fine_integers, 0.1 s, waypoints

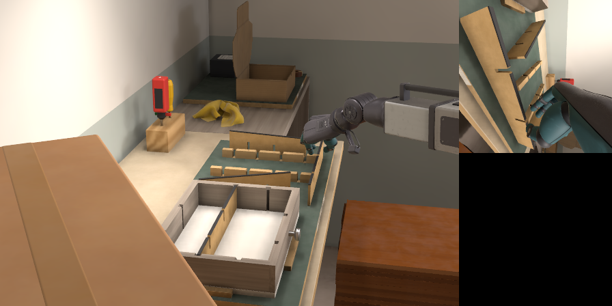R 465 -627 106, -18 -67 -72, 97 -22 -3, 22, tips 13 30 122, 21 70 124, 4 65 123, -9 31 78, -18 32 71. Base. Camera 736 1090 745, -2 -94 -35, -100 2 -1
46545,-62726,10640,19934,16137,-8351,2220,1295,3007,12208,2127,6963,12362,427,6490,12285,-853,3142,7848,-1847,3199,7095,0,0,0

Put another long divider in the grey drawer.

46952,-62840,9737,19933,16140,-8347,2140,1260,2994,12197,2120,6892,12411,404,6473,12218,-862,3138,7780,-1806,3218,7059,-36,46,1
